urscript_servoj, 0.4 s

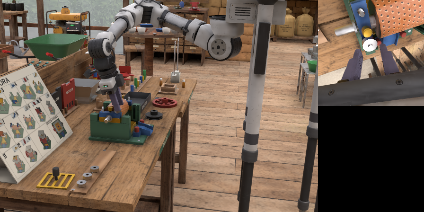R joints 21 109 -104 109 -64 86 80, 598 196 943, -23 -22 -95, 3 -98 22, 33. Torso joints 668. Base. Camera 190 1586 1399, 17 -94 -30, -98 -19 2
servoj([0.3717, 1.9091, -1.8085, 1.8988, -1.1121, 1.5025, 1.4015])
rq_move(178)
set_torso([0.668])
set_base([0.000, 0.000, 0.0000])

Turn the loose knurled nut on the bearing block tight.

servoj([0.5641, 1.8783, -1.7128, 2.1446, -1.3841, 1.2893, 1.5063])
set_base([0.000, 0.000, 0.0002])
